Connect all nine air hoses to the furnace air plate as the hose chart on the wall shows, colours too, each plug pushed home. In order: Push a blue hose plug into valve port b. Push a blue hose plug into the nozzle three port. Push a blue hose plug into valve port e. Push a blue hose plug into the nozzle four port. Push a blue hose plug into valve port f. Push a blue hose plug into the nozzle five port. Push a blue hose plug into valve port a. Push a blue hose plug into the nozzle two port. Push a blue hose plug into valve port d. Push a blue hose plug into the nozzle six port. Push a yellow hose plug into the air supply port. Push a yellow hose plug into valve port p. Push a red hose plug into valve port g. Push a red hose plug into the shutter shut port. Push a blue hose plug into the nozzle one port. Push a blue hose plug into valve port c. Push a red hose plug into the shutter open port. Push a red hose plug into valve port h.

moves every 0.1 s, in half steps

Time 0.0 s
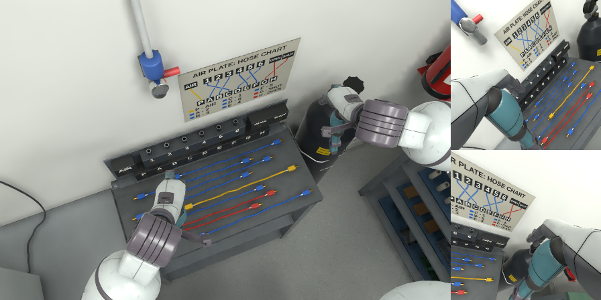C567 R573719363500600500495500600119t521486652i530630654m506630655e684698323 L474738310500600500504500400119t521514652i530370654m506370654e426760216

hold
R500498500 L500496500
R500490500e494508509 L500490500e500492500
R501480499e490512513 L501480499e500484500
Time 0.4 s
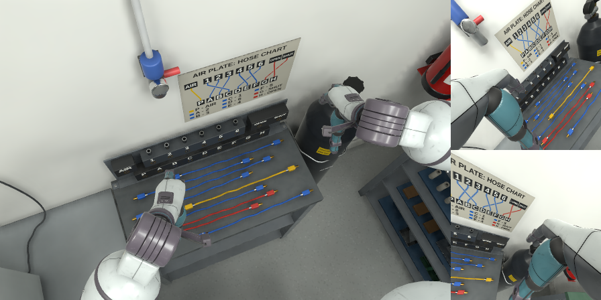C567 R573717363500600500496500600119t521486652i530630654m506630655e684698324 L474736310500600500504500400119t521514652i530370654m506370654e426759216

R500470497e489504511 L501472499e501474499
R500466497e489494509 L500466497500500500500e500466497
R499454499e489484506 L499456499e500456494
R500450500e487480504 L500450500e499448496
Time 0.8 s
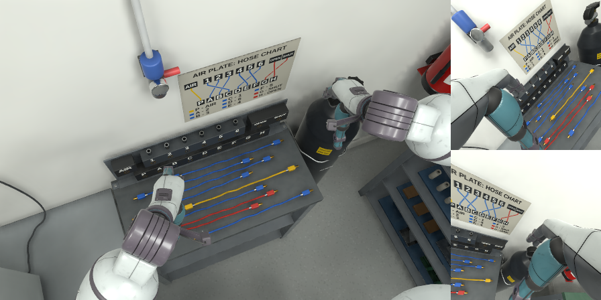C567 R573708362500600500495500600119t521486652i530630654m506630655e682697326 L474728310500600500504500400119t521514652i530370654m506370654e426752215

R500442500e486474503 L500442500e499440496
R500446500501500499500e487472502 L500444500e499444496
R500454500e492470500 L500452500e500450494
R500456500e492470500 L500454500e500452494
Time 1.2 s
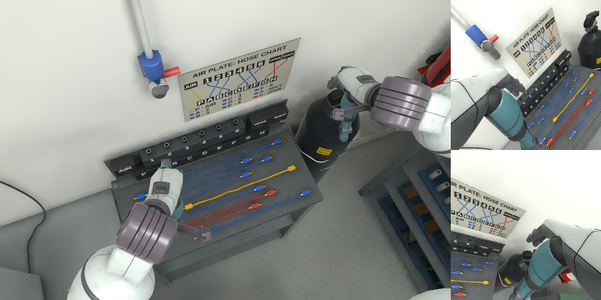C567 R573698363501600501495500600119t521486652i530630654m506630655e679691326 L474717310500600500504500400119t521514652i530370654m506370654e425740215

R500454500e493468499 L500454500e500452494
R499452499e493466499 L500452500e500452494
R500452500e493466499 L500454500e500454494
R500452500e494466497 L500452500503500500500e500452494
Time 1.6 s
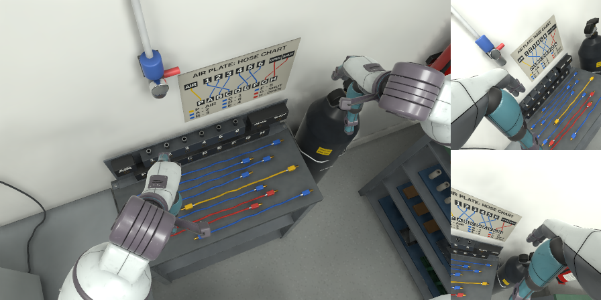C567 R573687362501600501495499600119t521486652i530630654m506630655e677684326 L474706310500600500504500400119t521514652i530370654m506370654e425729214

R500456500e494468497 L500456500e500454494
R501462499e496472499 L501462499e500460494
R500458500e497468497 L500458500e500456494
R500452500e496462496 L500454500e500450494
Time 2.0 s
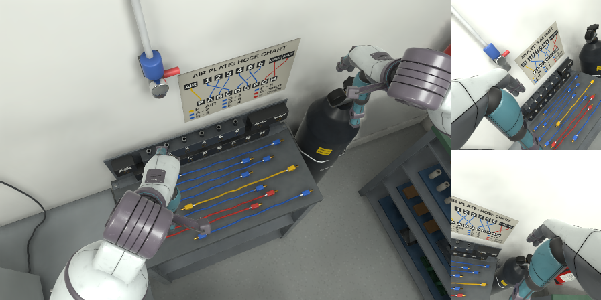C567 R573678362501600501495499600119t521486652i530630654m506630655e676677325 L474697310500600501504501400119t521514652i530370654m506370654e425719212

R499450499e494460494 L499450499e500446494
R500456497501500501500e496464493 L500454497e501450493
R500456497e496466493 L500454497e501450493
R501454499e494462492 L500456500e501448490
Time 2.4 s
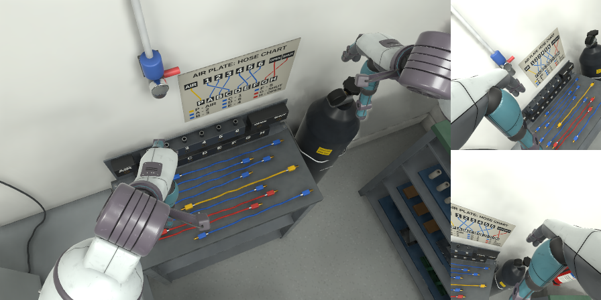C567 R573668362500600501495499600119t521486652i530630654m506630655e675670324 L474687309500600501504501400119t521514652i530370654m506370654e425708211

R500450500e493458490 L500452500e500446489
R500454500e493460490 L501456499e501446487
R500456497501500499500e494460489 L501454499e501444484
R500454497e494460486 L500454500e500440483
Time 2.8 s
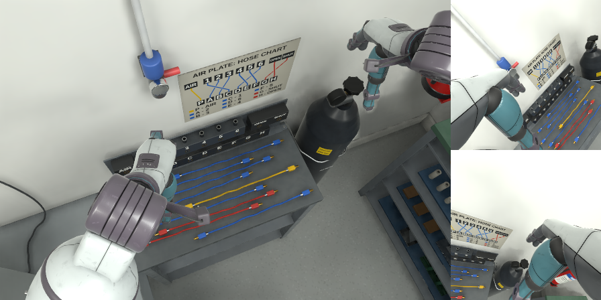C567 R573658362500600502495498600119t521486652i530630654m506630655e674661321 L474678309500600501504501400119t521514652i530370654m506370654e425696208

R500458500e494464486 L500458500e501444482
R501462501e496468485 L500460500e501444479
R501466501e494470483 L500462500e500438475
R500470503500500500500e493476482 L501468501e501436470
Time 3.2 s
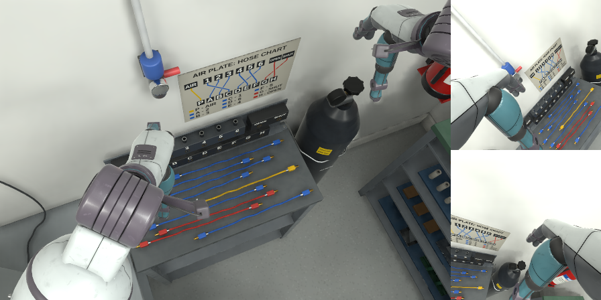C567 R573650362501600501495499600119t521486652i530630654m506630655e673654318 L474670309500600501504501400119t521514652i530370654m506370654e426682203

R499480504e493480479 L500476503e501436467
R499490504499500501500e491492483 L499486504500500500500e502446472
R499502504497500500500e491510494 L499498504e501466484
R500512506e490520504 L500508506499500499500e500492497
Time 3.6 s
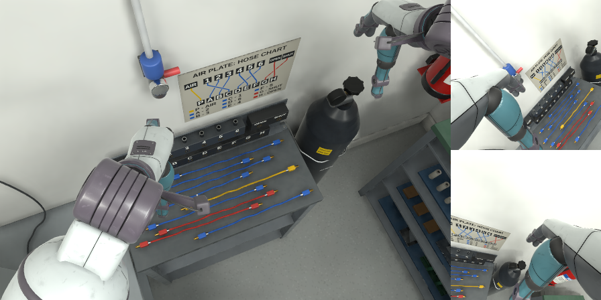C567 R573649362500600499495501600119t521486652i530630654m506630655e671653315 L474668309500600499504499400119t521514652i530370654m506370654e426670197

R500504506
hold
L500492497
L501494493501500501500
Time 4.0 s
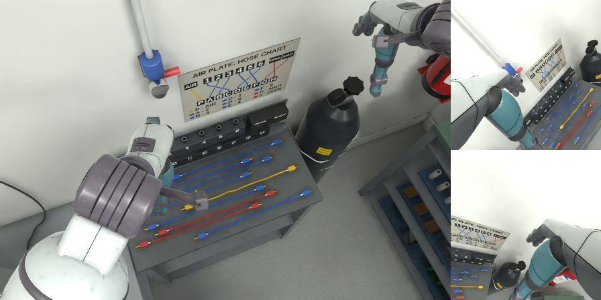C567 R573650363501600500495500600119t521486652i530630654m506630655e671654316 L474668310500600500504499400119t521514652i530370654m506370654e426671198

Lm500501500
Li497500500m500518500
Li494500500m500550485
Li493500499m502567457
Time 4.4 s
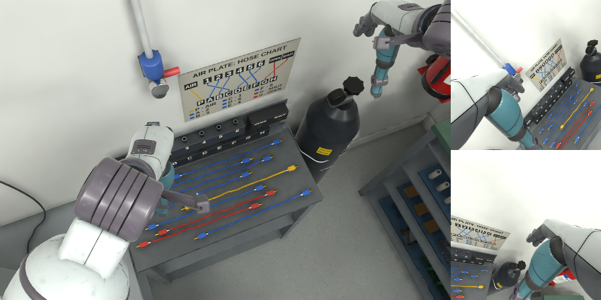C567 R573650363501600500495500600119t521486652i530630654m506630655e671654316 L474668310500600500504500400105t521514652i526371653m505406648e426671197

Li494500499m503554442
Lm503526455
R500496497 Li499500500
Lm500501494
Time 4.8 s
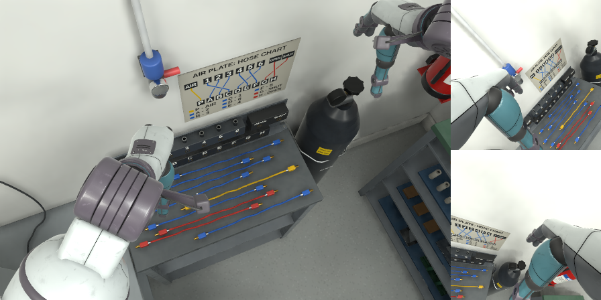C567 R573649363501600500495500600119t521486652i530630654m506630655e671654316 L474668310500600500504500400085t521514652i521371653m509446594e426671198

Lm500500498
hold
hold
L500498500
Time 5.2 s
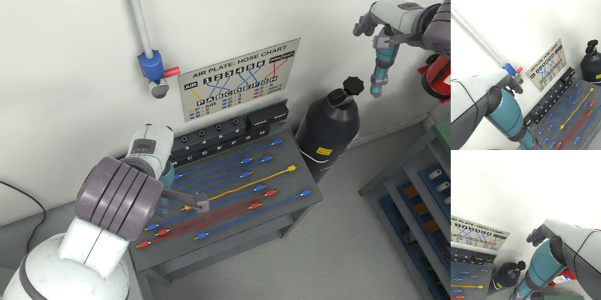C567 R573649363501600500495500600119t521486652i530630654m506630655e671654316 L474668310500600500504500400085t521514652i522371653m509445593e426671198

Ri499500500m500497500
Ri497500500m500476497
Ri494500499m501442479
Ri493500499m502432450
